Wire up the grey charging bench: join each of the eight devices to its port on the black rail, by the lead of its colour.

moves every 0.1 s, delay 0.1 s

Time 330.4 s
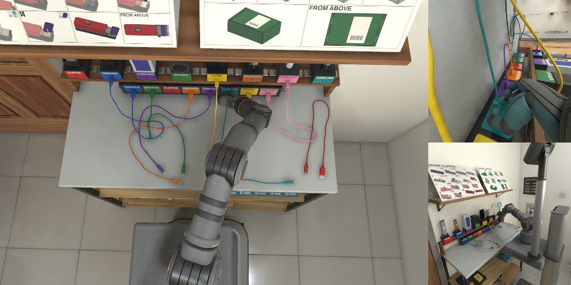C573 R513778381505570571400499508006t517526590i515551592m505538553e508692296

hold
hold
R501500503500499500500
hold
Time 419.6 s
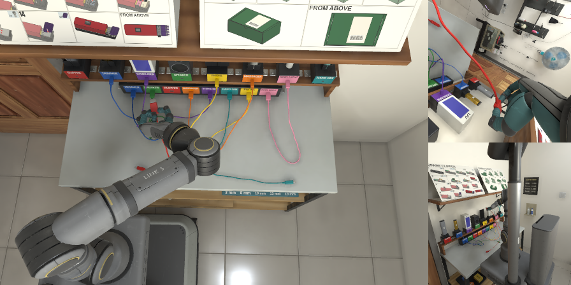C573 R466694331488544589402508483006t514526590i515551592m506538553e434647255

R512571520491505501500t503520489i504482488
R506571523491505501500t503520488i504481486
R502570524492505501500
R497569527492505501500
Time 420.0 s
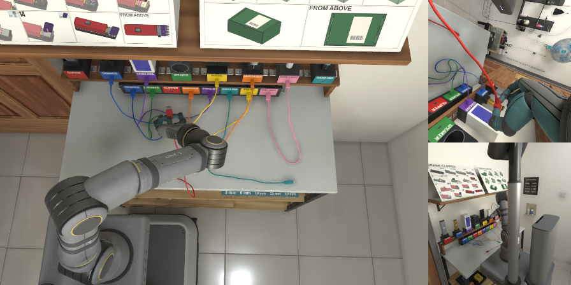C573 R469722339492553584401505487006t514526590i515551592m506538553e440653271

R494567530492505501500
R490566533492505501500
R486564535492506501500
R485562539492506501500
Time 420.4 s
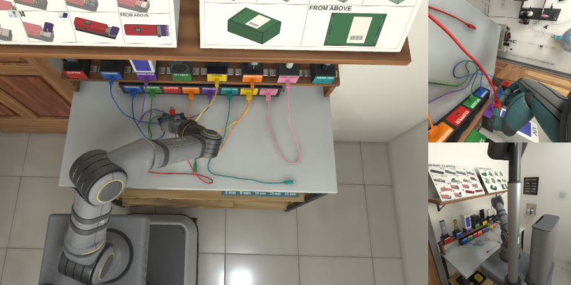C573 R466748351496562579400502493006t514526590i515551592m506538553e444665286

R486559542492506501500
R489554543493505501500
R490547541494505501500
R493537535496504501500
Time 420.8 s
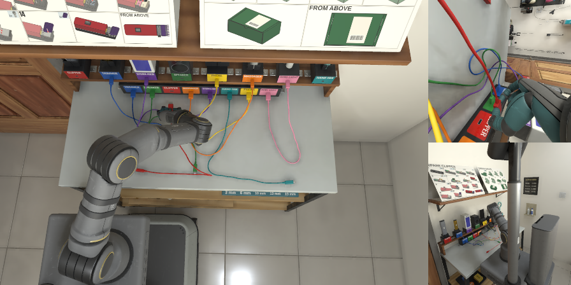C573 R462770366500569572400500500006t515526590i515551592m506538553e446681298

R496527527497503500500
R498514516
hold
Rt502519489i504482488
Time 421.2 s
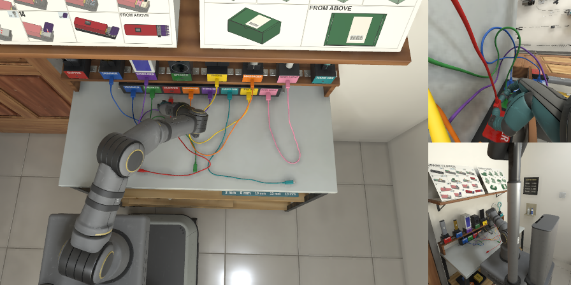C573 R461777373502571570400500502006t515526590i515551592m506538553e446689301

R500499500t502515492i503486491m500500499
Rt501510495i502490494
Ri502490495
hold
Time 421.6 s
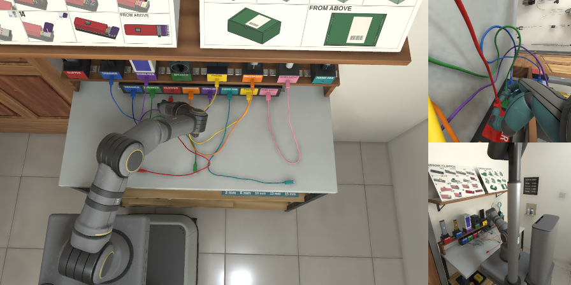C573 R460777373502571570400500502006t515526590i515551592m506538552e446689301

Rm500500501
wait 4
R500499500
hold
hold
hold
R501501506498499501500
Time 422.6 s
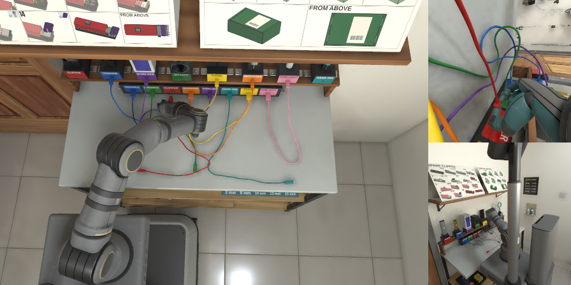C573 R460777373502571570400500502006t515526590i515551592m506538553e446688301

R502503512495497501500
R502503514
R501501511
R500500506
